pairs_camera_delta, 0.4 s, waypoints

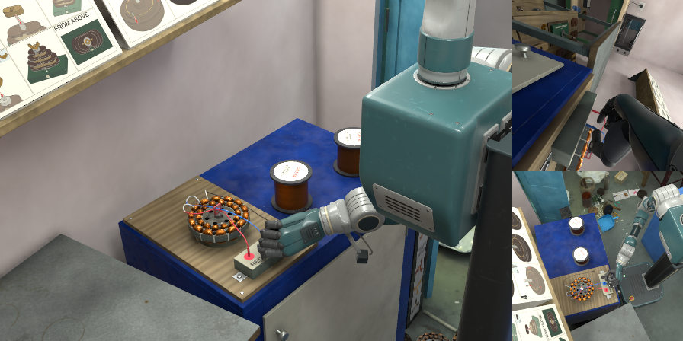R 16 145 1417, -74 2 67, -59 46 -66, 4, tips 17 33 107, 18 61 108, 7 44 72, -10 40 64, -21 39 57. Base. Camera 969, -5 -83 -56

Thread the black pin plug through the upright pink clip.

position x=+6 y=-41 z=-4 rotation rx=-10.0 ry=+7.6 rz=-6.9 grip=-4 thumb thumb_x=+0 thumb_y=+3 thumb_z=-2 index index_x=+0 index_y=-3 index_z=-1 middle middle_x=-1 middle_y=+0 middle_z=+2 ring ring_x=+0 ring_y=+0 ring_z=+2 little little_x=+0 little_y=+1 little_z=+3 | base forward=+0 left=+0 turn_left=+0.0
